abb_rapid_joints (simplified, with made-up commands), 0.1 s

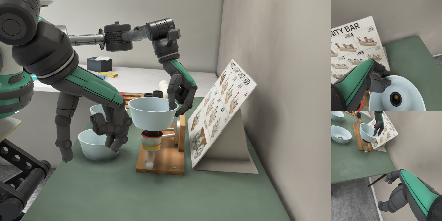R joints 111 100 -73 104 116 -83 -35, 424 -441 232, 1 -1 -100, 74 67 0, 62, tips 14 8 124, 23 85 125, 6 85 126, -10 40 66, -22 39 60. L joints 108 25 -81 92 79 -82 86, 559 -33 168, -25 -36 -90, -93 -17 33, 0, tips 15 -41 124, 22 -53 125, 6 -53 124, -10 -43 56, -22 -42 50. Torso joints 156. Base. Camera 534 -945 457, 0 95 -30, 100 2 6
T_ROB_R: MoveAbsJ [111.2,100.1,-73.0,103.7,115.9,-83.2,-34.7], v10, fine, tool0;
T_ROB_R: g_MoveTo 61.7;
T_ROB_R: Set_thumb [14.4,8.4,124.4];
T_ROB_R: Set_index [23.4,84.8,125.4];
T_ROB_R: Set_middle [6.0,85.2,125.8];
T_ROB_R: Set_ring [-10.1,40.5,65.8];
T_ROB_R: Set_little [-21.6,39.1,59.7];
T_ROB_L: MoveAbsJ [107.7,25.0,-80.8,91.6,78.7,-82.3,85.9], v10, fine, tool0;
T_ROB_L: g_MoveTo 0.0;
T_ROB_L: Set_thumb [14.8,-41.1,123.7];
T_ROB_L: Set_index [22.3,-52.7,124.9];
T_ROB_L: Set_middle [5.7,-52.9,124.1];
T_ROB_L: Set_ring [-10.5,-43.3,55.6];
T_ROB_L: Set_little [-22.0,-41.9,50.4];
Set_torso [156.4];
Set_base [0.0,0.0,0.0];

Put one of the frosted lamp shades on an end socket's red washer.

T_ROB_R: g_MoveTo 61.8;
T_ROB_R: Set_thumb [14.5,8.5,124.4];
T_ROB_R: Set_index [23.4,85.0,125.3];
T_ROB_R: Set_middle [6.0,85.4,125.8];
T_ROB_R: Set_ring [-10.2,40.8,65.2];
T_ROB_R: Set_little [-20.6,39.4,59.9];
T_ROB_L: MoveAbsJ [106.0,25.4,-81.6,92.3,77.2,-81.0,86.3], v100, fine, tool0;
T_ROB_L: Set_thumb [21.3,-78.4,101.0];
T_ROB_L: Set_index [19.4,-34.0,115.2];
T_ROB_L: Set_middle [4.4,-36.1,113.3];
T_ROB_L: Set_ring [-10.7,-43.7,55.4];
T_ROB_L: Set_little [-21.6,-41.9,50.4];
Set_base [-0.1,-0.2,0.0];
